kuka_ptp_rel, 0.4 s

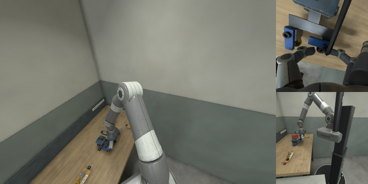R joints 7 44 21 116 -42 30 66, 522 90 72, 0 0 -100, 83 -56 0, 39, tips 0 -32 158, 30 125 157, 0 30 160, -30 125 157. Torso joints 899. Base. Camera 18 114 937, 73 -39 -56, -47 -88 0

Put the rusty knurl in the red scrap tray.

PTP_REL {A1 -0.06, A2 0.13, A3 -0.12, A4 -0.01, A5 -0.04, A6 -0.18, A7 0.10}
GRIP(29.6)
SET_thumb({thumb_x 0.0, thumb_y 9.1, thumb_z 0.1})
SET_middle({middle_x 0.0, middle_y -7.9, middle_z -0.4})
